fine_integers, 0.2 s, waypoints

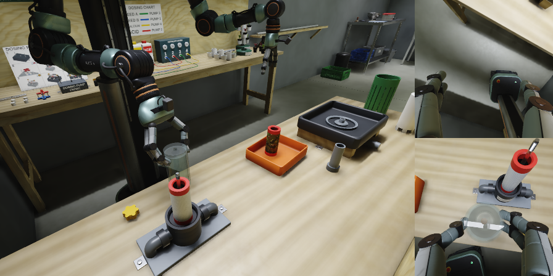R 491 -355 138, 49 -11 -87, -22 -98 0, 51, tips 0 -34 145, 12 34 147, -12 34 147. L 517 334 204, 0 0 -100, 0 -100 0, 126, tips 0 75 145, 12 -74 147, -12 -74 147. Base. Camera 795 -697 455, -44 73 -52, 86 50 -3
49086,-35495,13819,29630,-3294,7929,5085,0,-3411,14533,1151,3396,14651,-1151,3370,14658,51661,33381,20433,31414,3,-44,12610,0,7514,14544,1151,-7409,14653,-1152,-7409,14653,0,0,0

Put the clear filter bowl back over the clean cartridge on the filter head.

49071,-35478,14385,29627,-3292,7934,3681,0,-1351,14030,1151,1860,14353,-1152,1692,14340,51645,33356,20458,31412,3,-22,12610,0,7515,14544,1151,-7410,14652,-1152,-7410,14652,-14,59,-4
